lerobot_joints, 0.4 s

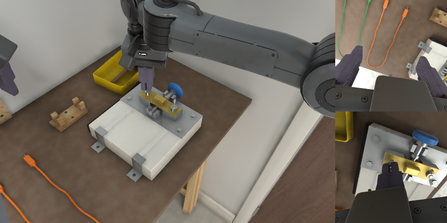R joints 17 -1 -7 76 27 -93 40, 522 -232 955, 0 0 -100, -87 -50 0, 3. L joints 25 -5 -20 90 4 -111 28, 548 90 1122, 10 2 -99, 21 -98 0, 94. Torso joints 651. Camera 188 128 1412, 39 -53 -75, -79 -62 2
{"right_j1.pos": 16.6, "right_j2.pos": -0.7, "right_j3.pos": -6.9, "right_j4.pos": 76.0, "right_j5.pos": 26.9, "right_j6.pos": -92.9, "right_j7.pos": 40.2, "right_grip.pos": 3, "left_j1.pos": 25.4, "left_j2.pos": -4.7, "left_j3.pos": -20.4, "left_j4.pos": 90.1, "left_j5.pos": 4.5, "left_j6.pos": -110.6, "left_j7.pos": 28.3, "left_grip.pos": 100, "t1.pos": 651.4}

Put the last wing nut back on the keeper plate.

{"right_j1.pos": 16.7, "right_j2.pos": -1.7, "right_j3.pos": -6.7, "right_j4.pos": 74.3, "right_j5.pos": 32.2, "right_j6.pos": -90.5, "right_j7.pos": 46.4, "right_grip.pos": 0, "left_j1.pos": 25.4, "left_j2.pos": -4.7, "left_j3.pos": -20.4, "left_j4.pos": 90.1, "left_j5.pos": 4.5, "left_j6.pos": -110.6, "left_j7.pos": 28.3, "left_grip.pos": 100, "t1.pos": 651.4}
